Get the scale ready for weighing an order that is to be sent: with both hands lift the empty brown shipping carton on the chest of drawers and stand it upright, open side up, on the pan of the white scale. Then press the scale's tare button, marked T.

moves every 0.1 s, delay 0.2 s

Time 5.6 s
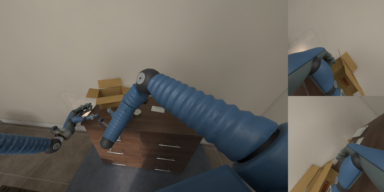C533 R447628412457513589590497544141t527491698i537658699m507658700r478659694e507544341 L393633406575503566566501425141t526509698i537342699m507342699r478341694e343550282

R487519569501483503500e534532518 L506500552
R493515560501478504500 L506501546500499501500
R496511547501476504500 L505501538
R500507534500479504500 L503500528
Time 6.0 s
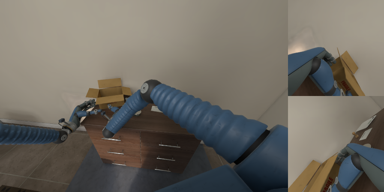C533 R441634433449510586586499551141t527491698i537658699m507658700r478659694e514555344 L394633421576503564565500424141t526509698i537342699m507342699r478341694e351554290

R501504523499483503500 L503500520
R498502513499489502500 L506500513
R493501506 L509500508
R491501501 L511500504
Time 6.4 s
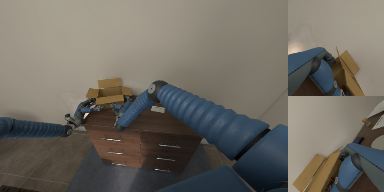C533 R439636444432507573573502568141t527491698i537658699m507658700r478659694e522555348 L395634430576503565565501424141t526509698i537342699m507342699r478341694e355556294

R491500499 L510500502
R494498499 L508497501
R496494498i500499501 L508494500
R498488497 L507487499
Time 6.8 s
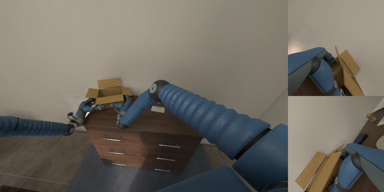C533 R437637445430507571571502570142t527491698i537659699m507659699r478659694e521556347 L397634432575503566566501425142t526509698i537341699m507341699r478341694e356556295

R500481496i500497501 L507480498i500502501
R501474494i500496501m500497500 L507474496500502500500m500503501
R503470492 L508471493
R503472491i500496501m500496500 L508472491i500503501
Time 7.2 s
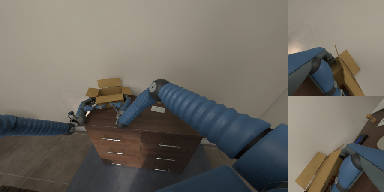C533 R436634444430507571571502570143t527491698i537660699m507660699r478659694e522552348 L398630432574503567567501426143t526509698i537340699m507340699r478341694e355552294

R504475491i500495501m500496501 L509475491
R503481492 L509481492m501503500
R502487494m501497501 L508487494i500503500
R500492495i501496501 Li500503500m501504500
